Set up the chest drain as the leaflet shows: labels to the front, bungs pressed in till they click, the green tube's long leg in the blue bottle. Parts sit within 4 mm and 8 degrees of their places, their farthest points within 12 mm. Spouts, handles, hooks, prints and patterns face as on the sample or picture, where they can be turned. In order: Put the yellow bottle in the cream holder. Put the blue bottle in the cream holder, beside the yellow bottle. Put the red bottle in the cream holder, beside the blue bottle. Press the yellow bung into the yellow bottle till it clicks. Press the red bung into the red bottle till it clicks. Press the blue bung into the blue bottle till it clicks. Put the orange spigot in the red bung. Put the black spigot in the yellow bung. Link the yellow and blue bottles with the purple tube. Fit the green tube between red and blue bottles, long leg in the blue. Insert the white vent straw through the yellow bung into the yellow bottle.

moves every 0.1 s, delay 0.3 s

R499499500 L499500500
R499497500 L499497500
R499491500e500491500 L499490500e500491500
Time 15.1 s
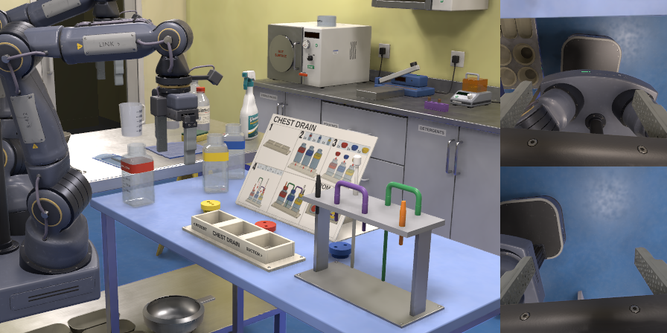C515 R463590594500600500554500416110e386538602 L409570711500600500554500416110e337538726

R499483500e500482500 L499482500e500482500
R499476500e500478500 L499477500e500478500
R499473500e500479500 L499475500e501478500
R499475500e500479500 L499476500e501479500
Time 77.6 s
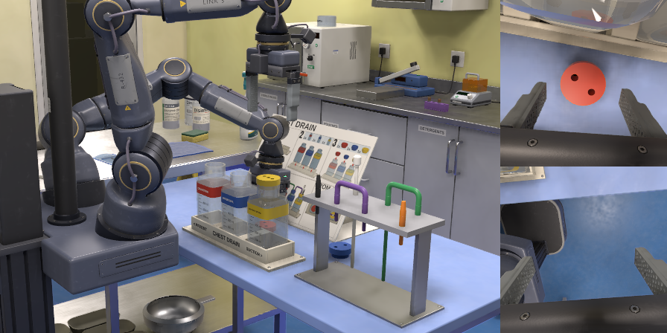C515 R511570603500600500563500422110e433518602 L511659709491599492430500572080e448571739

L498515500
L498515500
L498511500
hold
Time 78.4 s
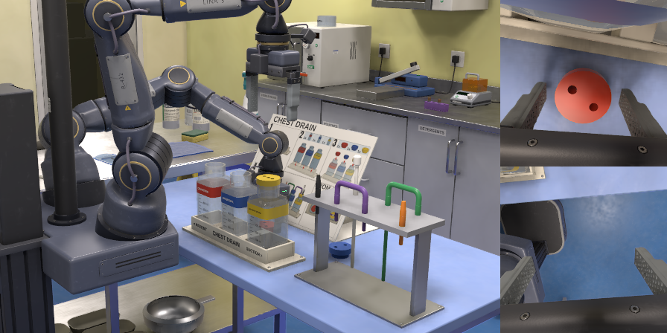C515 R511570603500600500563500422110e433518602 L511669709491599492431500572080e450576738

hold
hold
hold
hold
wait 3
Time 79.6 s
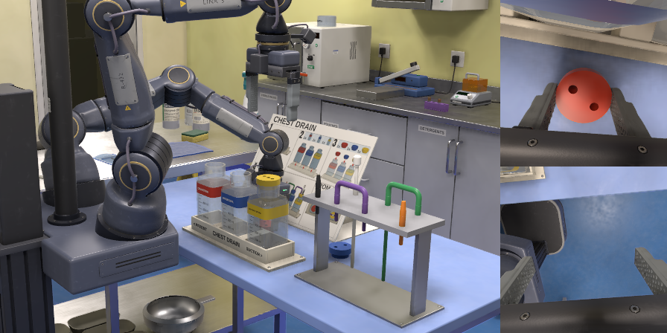C515 R511570603500600500563500422110e433518602 L511668709491599492431500572056e450576738

hold
L499497501
hold
L499499500
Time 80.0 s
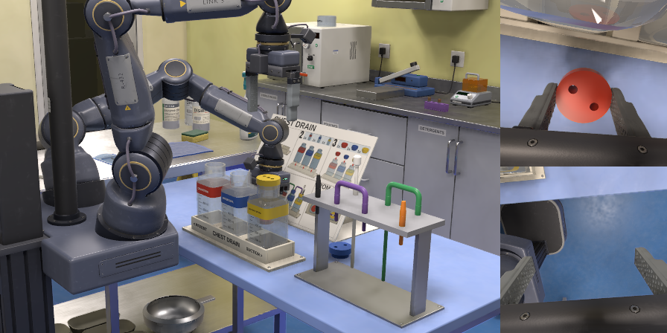C515 R511570603500600500563500422110e433518602 L511660709491599492431500572056e448572738

L498491499
L498475500
L496458500500498499500
L493445500500496500500
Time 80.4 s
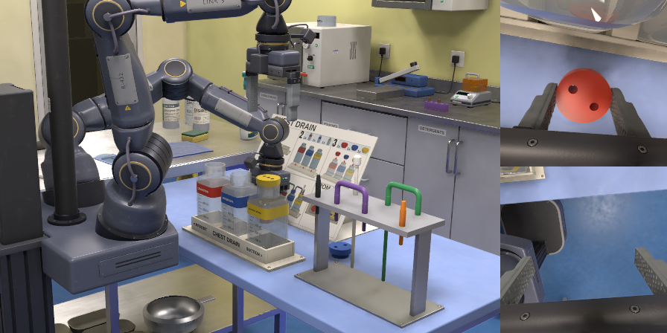C515 R511570603500600500563500422110e433518602 L511660709491599492431499572056e448571738

L487440500499493500500
L479440500499489500500e473467506
L468443500500483501500
L458449500500478501500
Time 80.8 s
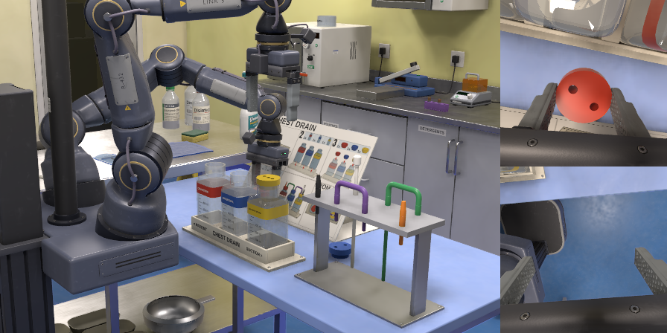C515 R511570603500600500563500422110e433518602 L509640709492599492428500569056e444562738

L451463500500477500500
L446478500500478500500
L451493500500481501500
L468509500500488501500
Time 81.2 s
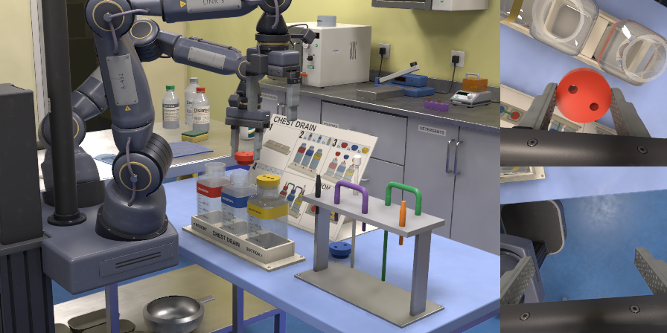C515 R511570603499600500563500422110e433518602 L497619709494599490414500551056e428545741

L484514500499494501500
L494508500
L498502500500499500500
hold
